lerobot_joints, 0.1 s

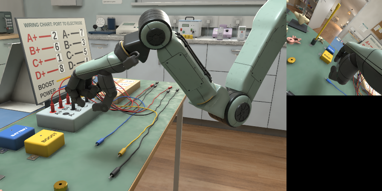R joints -48 25 112 -34 -98 27, 562 360 856, 21 -4 -98, 98 5 20, 8, tips 22 37 129, 23 76 131, 8 52 89, -13 49 79. Torso joints 463. Base. Camera 235 881 1084, 31 -90 -30, -94 -33 1
{"j1.pos": -47.5, "j2.pos": 25.1, "j3.pos": 112.4, "j4.pos": -34.1, "j5.pos": -98.1, "j6.pos": 26.6, "grip.pos": 7, "thumb_x.pos": 22.5, "thumb_y.pos": 37.1, "thumb_z.pos": 129.1, "index_x.pos": 23.5, "index_y.pos": 76.1, "index_z.pos": 130.6, "middle_x.pos": 7.9, "middle_y.pos": 52.0, "middle_z.pos": 89.0, "ring_x.pos": -13.4, "ring_y.pos": 48.6, "ring_z.pos": 79.4, "t1.pos": 462.6, "forward.pos": 0.0, "left.pos": 0.0, "turn_left.pos": 0.0}

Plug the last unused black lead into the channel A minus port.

{"j1.pos": -49.8, "j2.pos": 20.6, "j3.pos": 116.3, "j4.pos": -30.4, "j5.pos": -99.0, "j6.pos": 43.8, "grip.pos": 7, "thumb_x.pos": 22.5, "thumb_y.pos": 37.2, "thumb_z.pos": 129.1, "index_x.pos": 23.4, "index_y.pos": 76.3, "index_z.pos": 130.6, "middle_x.pos": 7.9, "middle_y.pos": 51.9, "middle_z.pos": 89.1, "ring_x.pos": -13.4, "ring_y.pos": 48.7, "ring_z.pos": 79.4, "t1.pos": 462.6, "forward.pos": 0.0, "left.pos": 0.1, "turn_left.pos": 0.0}
